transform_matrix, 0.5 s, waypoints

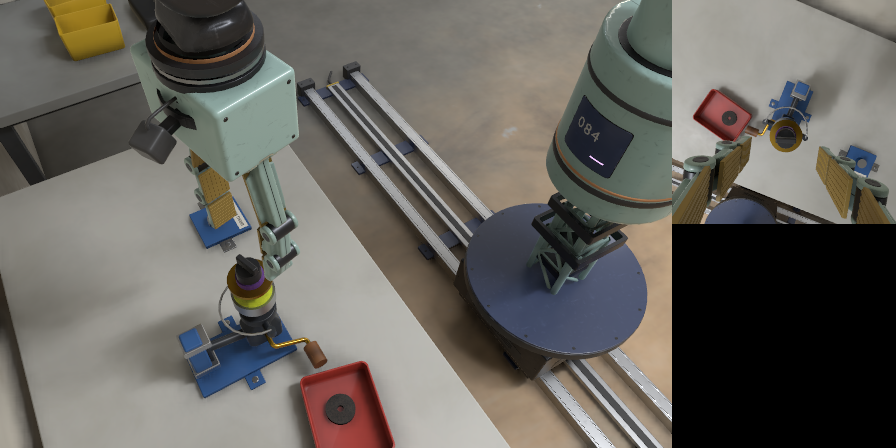R 839 63 1069, 1 0 -100, 28 -96 0, 90. Camera 924 438 1582, -28 -53 -80, -88 47 0
matrix: 0.961 0.276 0.005 0.839 0.276 -0.961 0.000 0.063 0.005 0.002 -1.000 1.069; gripper: 0.090

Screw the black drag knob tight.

matrix: 0.961 0.278 0.000 0.790 0.278 -0.961 0.000 0.059 0.000 0.000 -1.000 1.127
